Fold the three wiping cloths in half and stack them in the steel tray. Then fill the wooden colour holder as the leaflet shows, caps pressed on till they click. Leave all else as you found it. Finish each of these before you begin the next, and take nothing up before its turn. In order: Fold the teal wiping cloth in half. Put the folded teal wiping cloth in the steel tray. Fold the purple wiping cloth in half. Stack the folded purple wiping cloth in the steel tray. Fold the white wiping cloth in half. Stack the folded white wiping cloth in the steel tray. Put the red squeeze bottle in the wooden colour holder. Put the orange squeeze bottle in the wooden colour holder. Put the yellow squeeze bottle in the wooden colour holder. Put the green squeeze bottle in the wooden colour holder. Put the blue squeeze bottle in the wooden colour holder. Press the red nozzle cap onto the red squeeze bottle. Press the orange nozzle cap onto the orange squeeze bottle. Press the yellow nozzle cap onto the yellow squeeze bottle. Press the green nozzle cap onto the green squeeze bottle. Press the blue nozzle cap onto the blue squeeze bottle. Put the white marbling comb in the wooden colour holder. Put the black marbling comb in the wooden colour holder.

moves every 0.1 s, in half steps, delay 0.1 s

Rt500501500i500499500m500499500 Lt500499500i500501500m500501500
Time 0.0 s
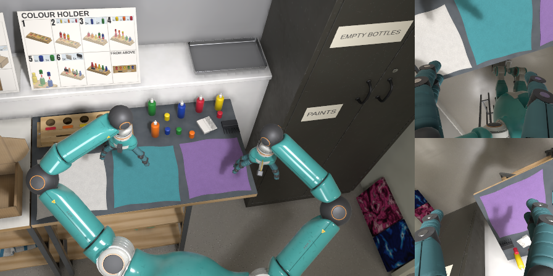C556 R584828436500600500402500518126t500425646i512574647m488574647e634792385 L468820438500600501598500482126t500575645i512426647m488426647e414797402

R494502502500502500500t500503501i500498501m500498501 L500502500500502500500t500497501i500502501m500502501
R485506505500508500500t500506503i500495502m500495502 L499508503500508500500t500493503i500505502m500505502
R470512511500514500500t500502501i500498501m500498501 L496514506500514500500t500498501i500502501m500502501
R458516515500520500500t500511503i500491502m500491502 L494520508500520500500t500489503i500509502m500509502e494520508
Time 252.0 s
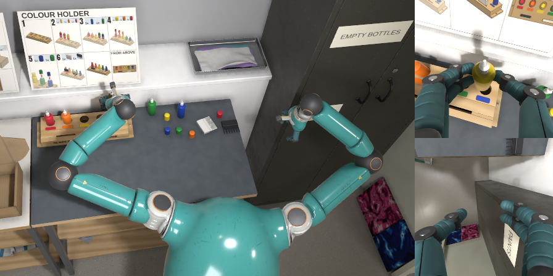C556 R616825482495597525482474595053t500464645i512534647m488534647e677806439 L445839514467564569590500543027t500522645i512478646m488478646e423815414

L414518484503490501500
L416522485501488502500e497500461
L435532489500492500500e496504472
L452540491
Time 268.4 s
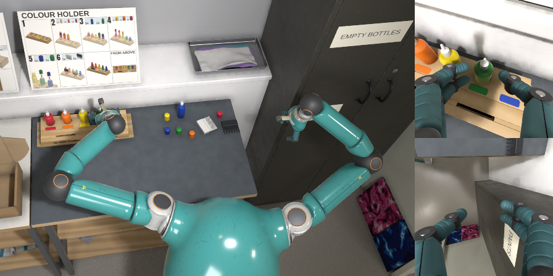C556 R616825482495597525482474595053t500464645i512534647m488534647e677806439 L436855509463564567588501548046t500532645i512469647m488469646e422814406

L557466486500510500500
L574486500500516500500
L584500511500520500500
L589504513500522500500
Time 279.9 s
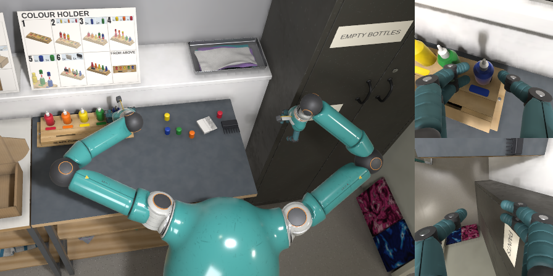C556 R616825482495597525482474595053t500464645i512534647m488534647e677806439 L451857513464565567589502546044t500531645i512470647m488470646e424817419

L557466488493510498500
L575482503489516498500t500499500m500501500e515500550
L585496513486518496500i500501500m500500501
L591500517485520495500t500496499i500503499m500503499
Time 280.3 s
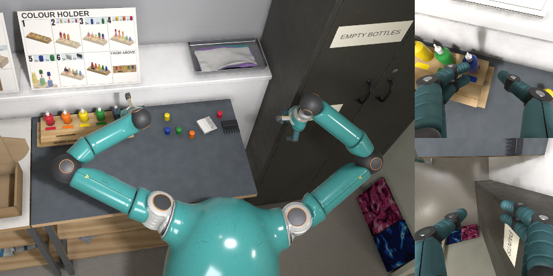C556 R616825482495597525482474595053t500464645i512534647m488534647e677806439 L463849510470570565592503540043t500531645i512470647m488470646e425816424

L589504518485520495500t500499500i500501500m500502500
L588502516485520495500t500497500i500503500m500503500
L590504515486520496500t500501500i500500501m500499500e542498566
L591504517486520496500t500500501m500500501e546498564
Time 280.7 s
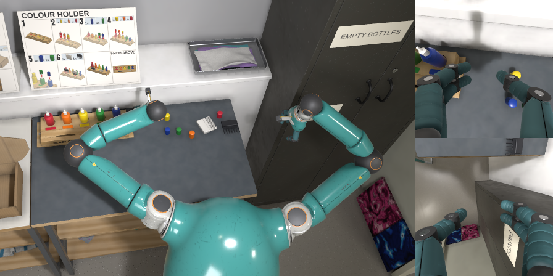C556 R616825482495597525482474595053t500464645i512534647m488534647e677806439 L483850514482578560597503525039t500529645i512472647m488472646e432817440

L591504517485520495500e549498561
L589506518483520495500i500500499m500501500
L587506518484520497500
L588508520487520498500
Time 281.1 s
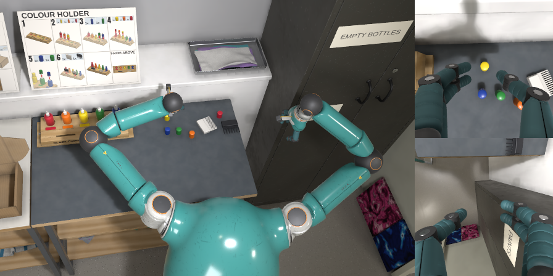C556 R616825482495597525482474595053t500464645i512534647m488534647e677806439 L503851518493585552599501510039t500529646i512472647m488472647e443817454

L588510522487518500500
L588512522485518501500
L588514522485518501500e578502547
L587514525485516501500e580498540
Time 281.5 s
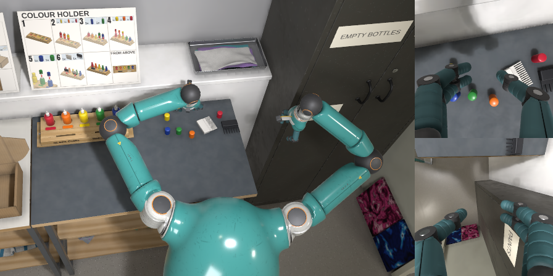C556 R616825482495597525482474595053t500464645i512534647m488534647e677806439 L523854523501590543600501495039t500529646i512472646m488473647e458818466

L589514524485516501500
L589514524485518501500
L584516523487518500500
L573520521492512501500
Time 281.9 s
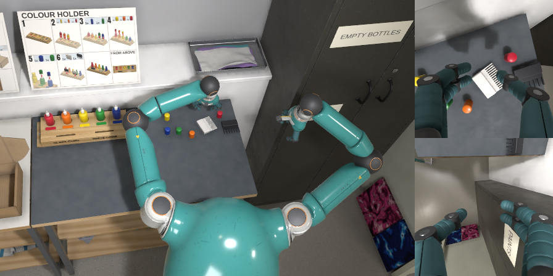C556 R616825482495597525482474595053t500464645i512534647m488534647e677806439 L543857528505595531598501482039t500529646i512472646m488473647e477818475

L559526517494508500500
L538526512
L522524507
L510514505
